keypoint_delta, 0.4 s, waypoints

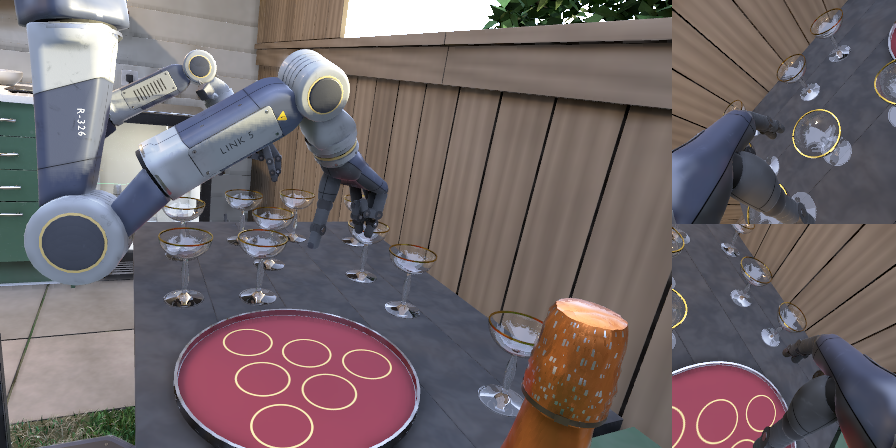R 35 217 656, 0 100 0, 64 0 77, 96, tips 15 -12 123, 24 105 124, 6 106 125, -10 40 66, -21 39 60. L -168 221 1014, 0 100 1, -99 0 -11, 96, tips 15 12 123, 23 -106 124, 6 -106 125, -10 -40 67, -22 -39 60. Base. Camera 1141, 4 30 95, 99 -13 0

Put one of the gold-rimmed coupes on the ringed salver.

R401514565526500484476499516t500500500i500500500m500500500r500500500l501500500 L393526477501500514502500479t500500500i500500500r500500500l500500500 B500500500
